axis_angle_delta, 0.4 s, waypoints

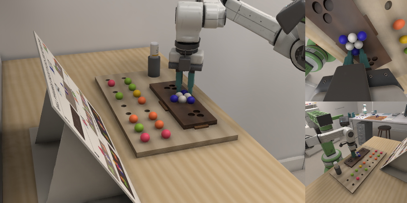R 744 63 45, 0 0 -100, 96 -29 0, 23. Camera 954 1120 532, -10 -89 -44, -99 10 1

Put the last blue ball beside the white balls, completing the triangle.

position: 0.1 0.0 -0.1; gripper: 3.5
